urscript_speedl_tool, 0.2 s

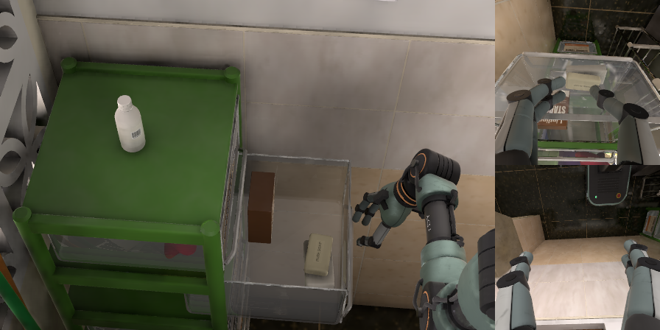R 880 897 594, 0 100 0, -100 0 9, 126, tips 0 -75 146, 12 74 147, -12 74 147. L 216 1350 818, -45 89 4, -9 0 -100, 34, tips 0 26 146, 12 -25 146, -12 -25 147. Camera 1476, -1 81 59, 100 1 0

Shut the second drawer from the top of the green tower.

speedl(in_tool([0.000, 0.000, 0.000, 0.00, 0.00, 0.00]), a=5) # right
rq_move(0) # right
set_thumb([0.000, 0.000, 0.000]) # right
set_index([0.000, 0.000, 0.000]) # right
set_middle([0.000, 0.000, 0.000]) # right
speedl(in_tool([-0.113, 0.001, 0.060, 0.04, -0.09, -0.02]), a=5) # left
rq_move(186) # left
set_thumb([0.000, 0.000, 0.000]) # left
set_index([0.000, 0.000, 0.000]) # left
set_middle([0.000, 0.000, 0.000]) # left
